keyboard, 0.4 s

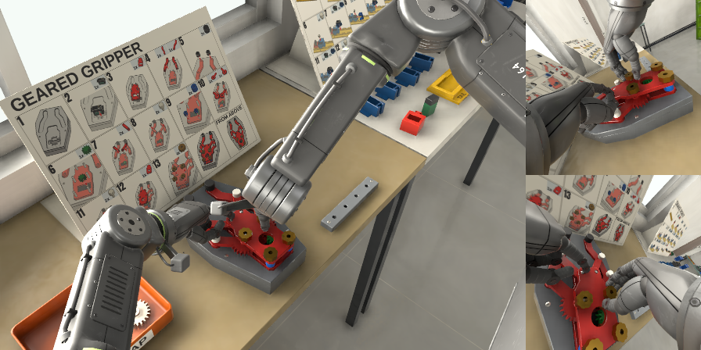R 10 625 501, 0 100 -1, -1 1 100, 19, tips 11 23 105, 21 55 106, 5 54 106, -8 34 52, -19 33 47. L -77 647 467, 33 94 10, -39 23 -89, 0, tips 28 -65 79, 25 -94 101, 5 -34 54, -8 -31 50, -19 -31 46. Base. Camera 701, 1 72 69, 100 -1 0

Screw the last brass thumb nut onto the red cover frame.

R> x19 thumb 1 4 -1 index 0 -2 -1 middle 0 -1 0 little 1 0 0 L> w1 index 0 -1 -1
